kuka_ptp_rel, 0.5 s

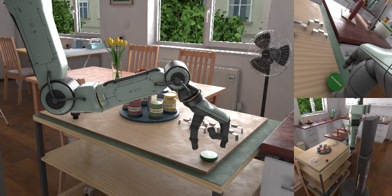R joints 50 7 100 7 -71 -11, 464 -384 65, 0 0 -100, 79 -62 0, 48, tips 19 10 149, 20 102 150, 8 52 89, -13 48 80. Torso joints 772. Base. Camera -305 -811 457, 71 65 -27, 67 -74 1

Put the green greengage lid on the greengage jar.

PTP_REL {A1 -0.07, A2 -0.49, A3 -3.94, A4 0.18, A5 4.41, A6 -0.53}
GRIP(40.1)
SET_thumb({thumb_x -0.1, thumb_y 5.9, thumb_z 0.0})
SET_index({index_x 0.0, index_y -5.1, index_z 0.0})
